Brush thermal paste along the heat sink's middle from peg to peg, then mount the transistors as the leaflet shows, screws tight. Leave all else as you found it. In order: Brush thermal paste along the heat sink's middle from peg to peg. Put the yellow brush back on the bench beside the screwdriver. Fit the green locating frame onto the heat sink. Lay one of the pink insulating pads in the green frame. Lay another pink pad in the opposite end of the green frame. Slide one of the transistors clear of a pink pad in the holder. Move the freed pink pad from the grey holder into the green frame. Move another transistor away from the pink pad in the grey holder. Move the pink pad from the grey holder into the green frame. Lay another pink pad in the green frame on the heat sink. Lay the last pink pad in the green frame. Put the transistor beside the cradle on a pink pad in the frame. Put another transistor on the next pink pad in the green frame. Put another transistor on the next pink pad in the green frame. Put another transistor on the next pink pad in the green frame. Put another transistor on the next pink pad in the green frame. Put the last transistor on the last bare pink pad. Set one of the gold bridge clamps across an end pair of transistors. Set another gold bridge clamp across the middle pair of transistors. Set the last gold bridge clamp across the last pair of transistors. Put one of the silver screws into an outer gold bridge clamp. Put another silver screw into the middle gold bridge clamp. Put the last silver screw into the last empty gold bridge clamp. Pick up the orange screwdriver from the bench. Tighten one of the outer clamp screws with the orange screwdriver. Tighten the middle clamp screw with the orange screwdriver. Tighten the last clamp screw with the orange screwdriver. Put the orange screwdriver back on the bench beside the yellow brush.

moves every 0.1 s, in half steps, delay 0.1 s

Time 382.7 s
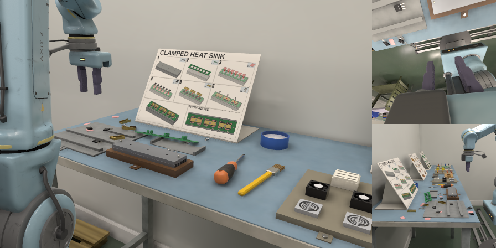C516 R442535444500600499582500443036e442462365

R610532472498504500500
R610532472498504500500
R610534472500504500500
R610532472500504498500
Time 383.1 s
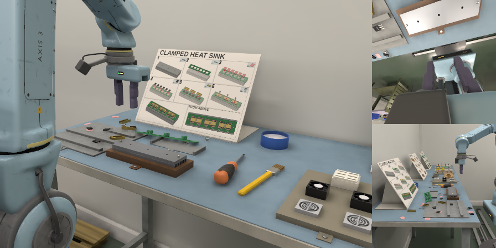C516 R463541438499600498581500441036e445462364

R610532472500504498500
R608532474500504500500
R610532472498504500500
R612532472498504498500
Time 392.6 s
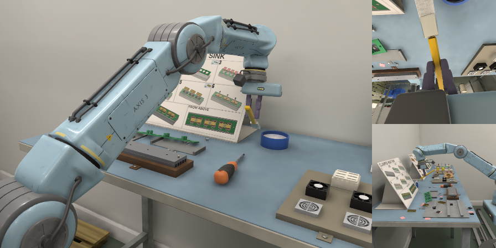C516 R538554463493597476596500470013e489499413

R392486476480448504500
R390486478478446502500
R392486478480446500500
R392486480480446498500
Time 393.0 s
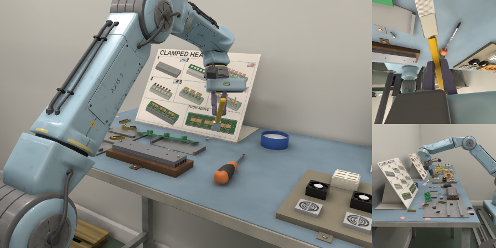C516 R514551458505592461599500511013e473486409

R394486480480448496500
R392486482480446494500
R394484482482446492500
R396484482482448490500
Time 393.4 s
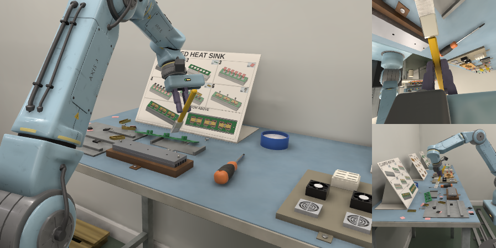C516 R491548455527585454587500550013e457477403

R398486482484448488500
R406488486486452488500
R416490489488458490500
R440494493492470492500
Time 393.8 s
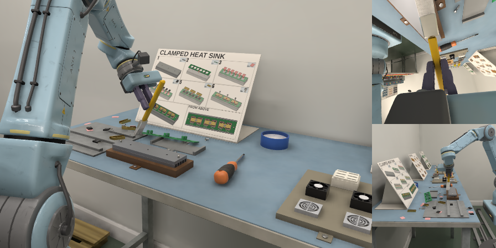C516 R471545452550577460563500578013e446472397

R462498495496482494500
R484504498498492498500
R494508500
R500508500
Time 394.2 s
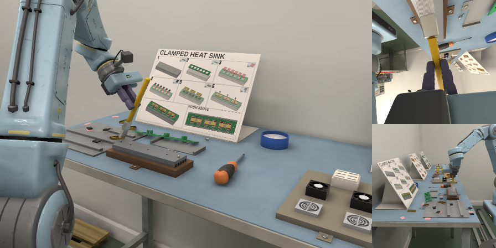C516 R465545451555575463556500583013e443472396

hold
R502502500
hold
hold
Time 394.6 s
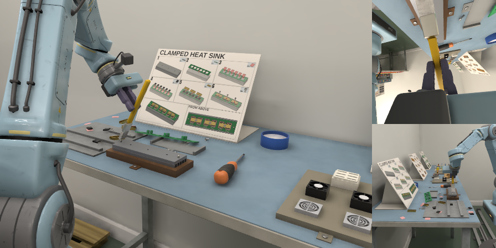C516 R466546451555575463556500583013e443472397

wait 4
R498502500
R498504502
R498510502
R498514502e508504508
R500512502
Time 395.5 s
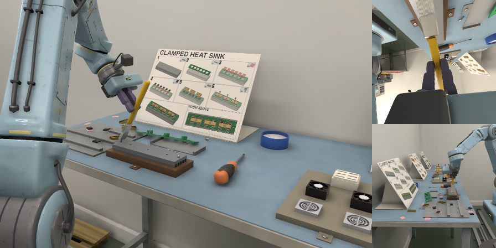C516 R465548451555575463556500583013e444473398

R502508500
R504506498
R508504494
R516504490
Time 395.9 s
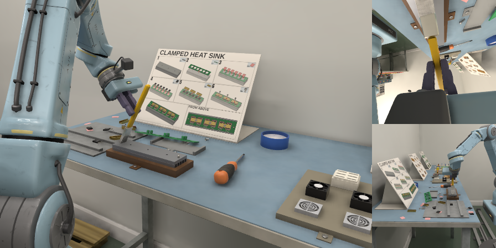C516 R466549451555575463556500583013e445473398

R522504484
R530504481
R534504479
R536502479
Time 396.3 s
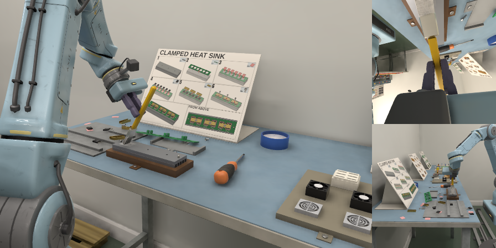C516 R471550448554575463556500583013e446471395

R534502477
R536502477
R534502477
R536502477
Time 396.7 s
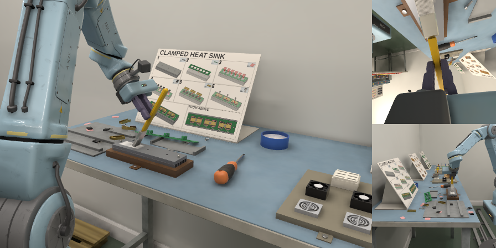C516 R478550443554575463556500583013e448469391

R536502477
R536502477
R536502477
R536502477
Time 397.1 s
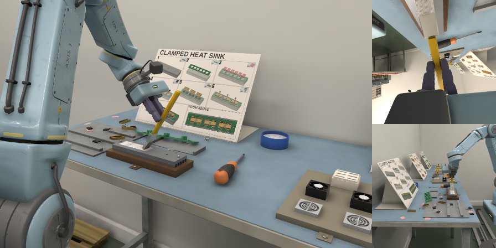C516 R485550438554575463556500583013e450468387

R536502477
R534502477
R536502477
R536504477
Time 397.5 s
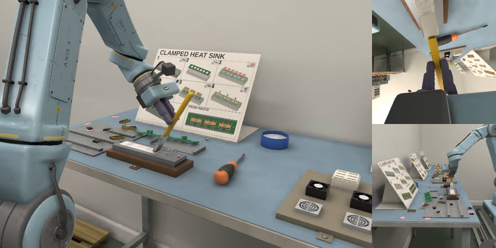C516 R493550433554576463556500583013e451467384

R536504477
R534502477
R534502477
R528502480
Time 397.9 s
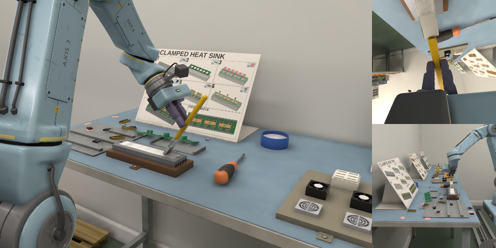C516 R500550428554575463556500583013e452466381

R522500484
R518500488
R512496494
R504482498500500498500
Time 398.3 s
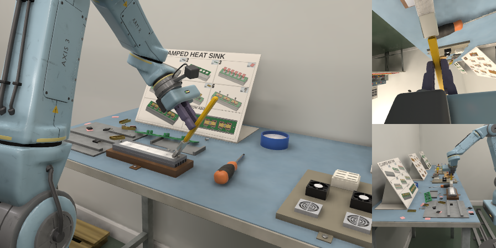C516 R504550425554575463556501583013e453466380

R502470498
R500472500
R500480500
R498490500
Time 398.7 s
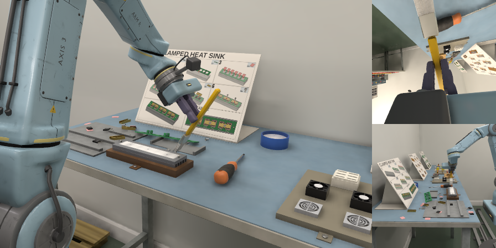C516 R505545425555575463556500583013e452465377

hold
R500500502
hold
hold
hold
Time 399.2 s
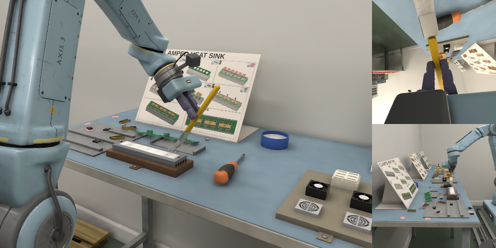C516 R504544425555575463556500583013e451465377

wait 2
R500490500
R502482498500502500500
R506484496504510504500
R512494496508520510500
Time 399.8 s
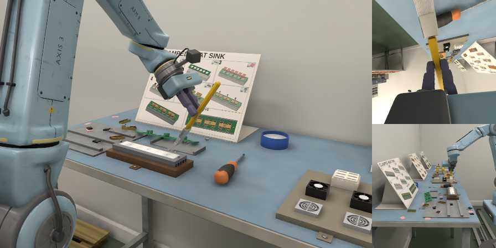C516 R505541425553576462559500581013e451465376

R524500494514536516500
R536502491522550522500
R546504491530564525500
R548504491536572523500
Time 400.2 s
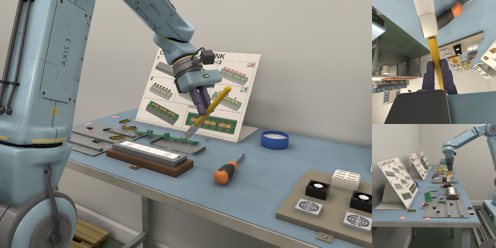C516 R512541423526588460584499554013e458466379

R552504493540574519500
R554500495544574513500
R556500497546574505500
R558502495544574499500
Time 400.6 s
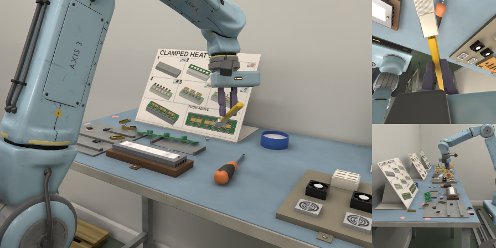C516 R524542422501599484600499500013e465468377

R560504495544574493500
R562510497542572489500
R554524495534562485500
R546540495526552484500
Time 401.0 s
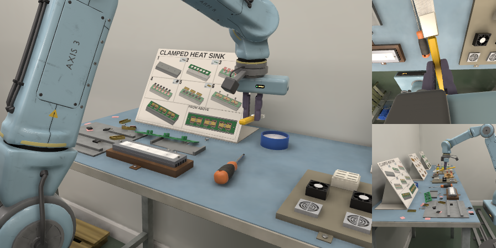C516 R537545421508599512586499449013e467467373

R530556499518536488500
R518566498510520492500
R508570500
R502570500
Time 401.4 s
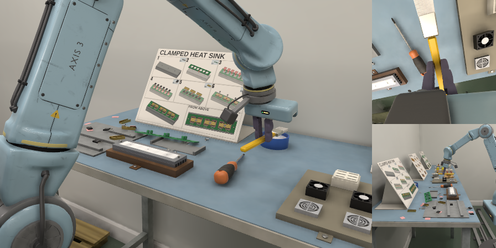C516 R542558420517597519575500434013e471469375

R498570502
R498568500
R500562498
R500556500
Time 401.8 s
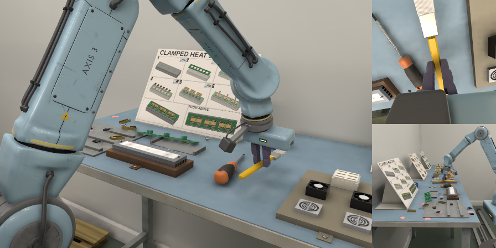C516 R541573420517597519575500434013e477472379

R500540502
R500524500500500500511
R500510498
hold
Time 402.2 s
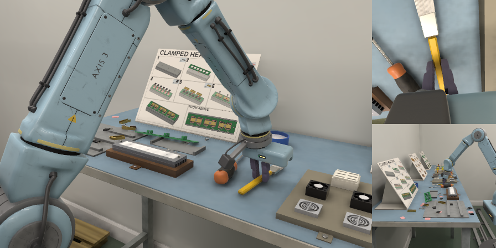C516 R541579420517597519575500434023e480474381

hold
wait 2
R500498502
R498492502
R498472500
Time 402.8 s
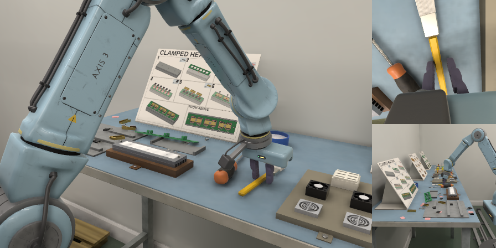C516 R541579420517597519575500434024e479474381

R500454500
R500438500
R500434498
R500446498
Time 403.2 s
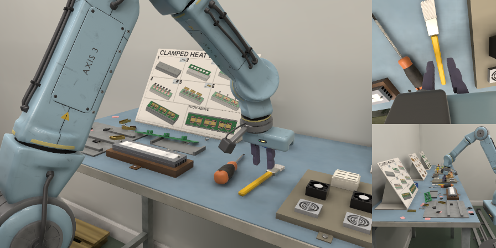C516 R541566420517597519575500434024e473470377

R502468500
R500486500
R500496500
hold
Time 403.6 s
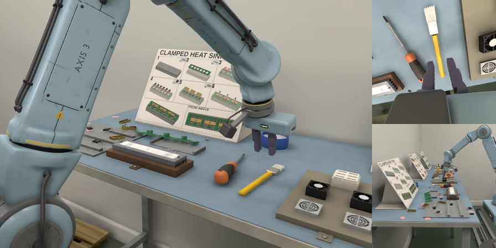C516 R541562420517597519575500434024e472469376

hold
hold
B501506500
B501518500
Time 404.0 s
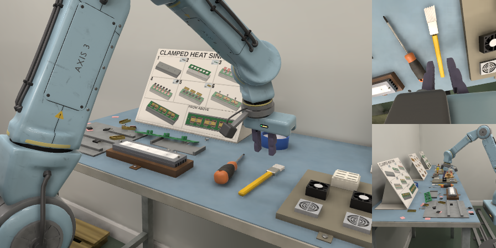C516 R541562421517597519575500434024e471469377

B500532500
B500544500
B500552500
B500557500
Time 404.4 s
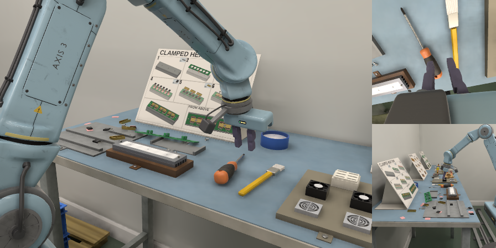C516 R529562429517597519575500434024e462469383

B501559500
B501559501
B500555501
B500549500
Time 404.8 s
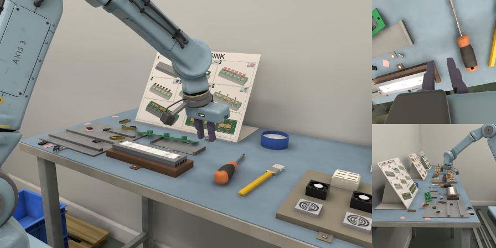C516 R504562445517597519576500434024e435469401

B501539500
B501527500
B500514500
hold
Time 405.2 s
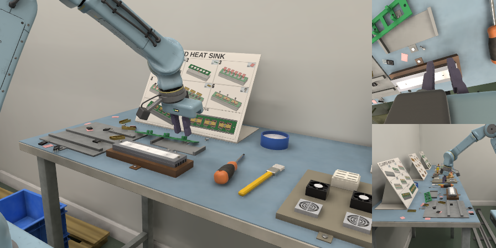C516 R494562453517597519575500434024e425469408

hold
hold
hold
hold
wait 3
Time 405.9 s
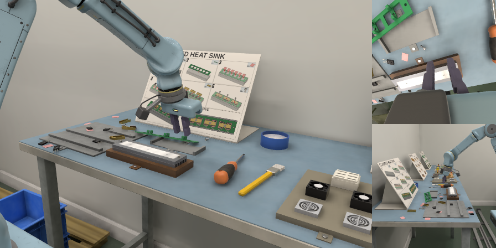C516 R494562452517597519575500434024e425469408

R500486500
R500474500
R498468506498506500500
R498472514496512500515
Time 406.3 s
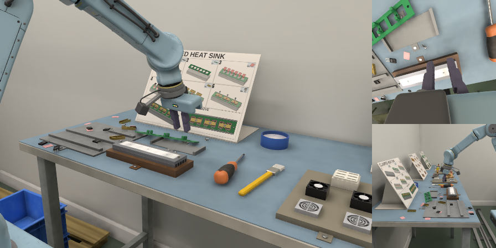C516 R494557453517597518574499433024e423469407

R495492536490530500500
R493514556486548500500
R489528576482560504500
R487530582478570506500
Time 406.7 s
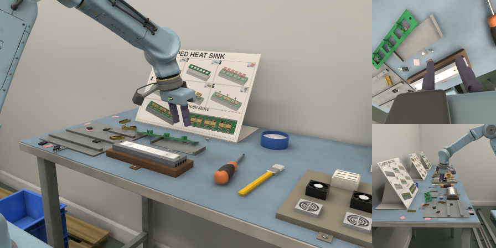C516 R493559464519598502549493413039e423473420

R484532590476576508500
R480534596478578512500
R480534594480578516500
R480532590484574518500
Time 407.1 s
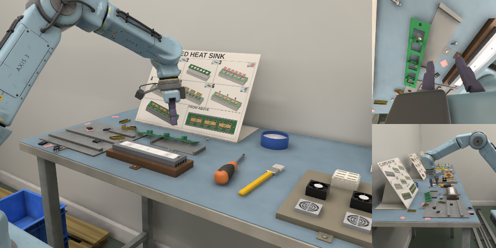C516 R490566484505597477495477403039e427490446

R481530580488564516500
R485524560492548514500
R491518536496530510500
R498512514500514504500
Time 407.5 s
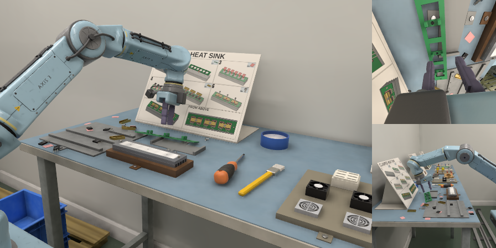C516 R486571497486595471462468413039e434507457

R502512504502504502500
hold
R502504500
hold
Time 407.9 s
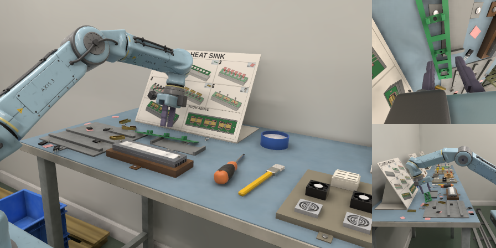C516 R487572498485595472461468414039e434508458

hold
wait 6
R500506498
R500512494
R500518492
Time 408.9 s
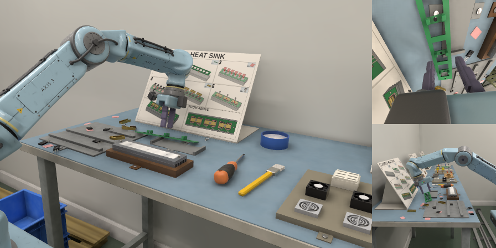C516 R487574497485595472461468414039e434508458

R500520492500500498500
R500520494
R500516496
R500512496
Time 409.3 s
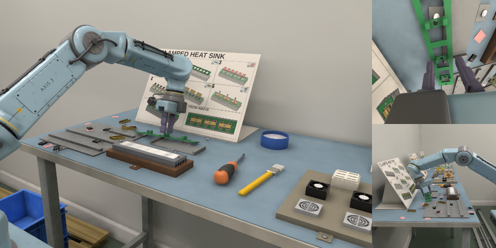C516 R487578496485595472460469414039e434508458

R498508498
hold
hold
R500500500500502500485
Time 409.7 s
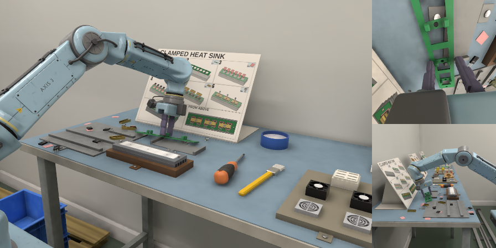C516 R486579495486595472460469414039e434508458

hold
hold
hold
hold
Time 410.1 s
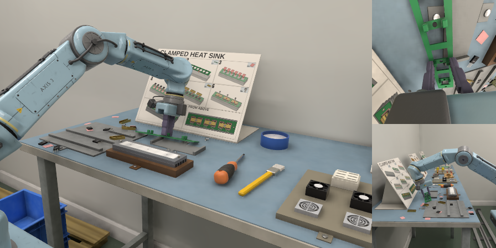C516 R486579495485595472460469414028e434508458

R500500500500500500493
R500500500500500500504
hold
hold
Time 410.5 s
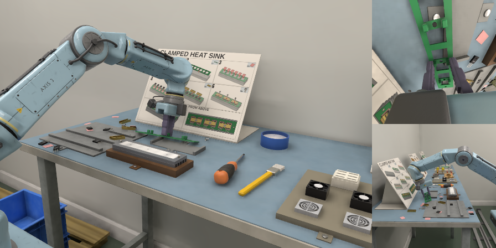C516 R486579495485595472460469414028e434508458

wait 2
R502488500
R502474502
R502464498502500500500
R498464490504500498500
